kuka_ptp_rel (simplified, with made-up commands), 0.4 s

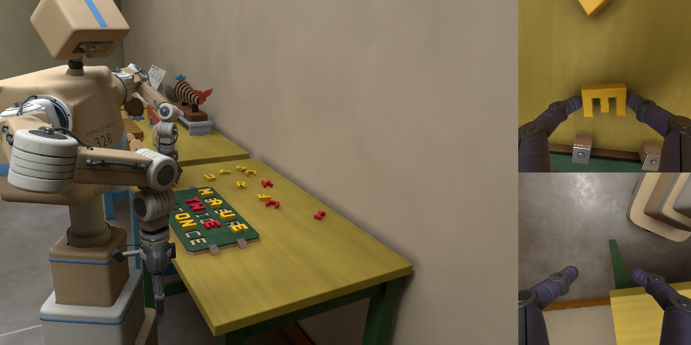R joints 103 61 -116 116 -74 -1 34, 320 -385 102, 0 0 -100, -33 94 0, 59, tips 0 -38 146, 0 37 146. L joints 86 101 -127 120 -52 -18 -38, 136 506 3, 0 0 -100, 77 64 0, 49, tips 0 33 146, 0 -33 146. Torso joints 588. Base. Camera 533 -1136 701, -1 93 -36, 100 3 5

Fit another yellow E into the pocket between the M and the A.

R: PTP_REL {A1 -0.06, A2 -0.01, A3 -0.02, A4 -0.04, A5 0.06, A6 -0.04, A7 -0.03}
R: GRIP(59.2)
L: PTP_REL {A1 -3.23, A2 0.62, A3 4.90, A4 1.33, A5 -1.71, A6 0.58, A7 1.03}
L: GRIP(30.8)
L: SET_thumb({thumb_x 0.0, thumb_y -6.3, thumb_z -1.7})
L: SET_index({index_x 0.0, index_y 10.0, index_z -2.3})
